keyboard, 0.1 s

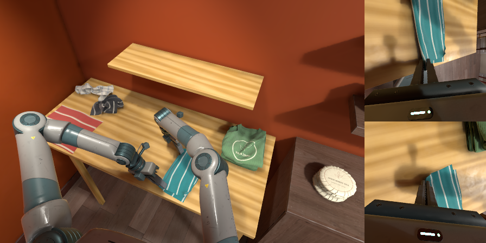R 6 953 668, 29 96 1, 63 -19 -75, 3. L -75 949 473, 53 84 -8, 78 -53 -34, 10. Base. Camera 983, 1 74 67, 100 -2 0

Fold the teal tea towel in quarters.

R> a1 x3 L> a2 r1 x10
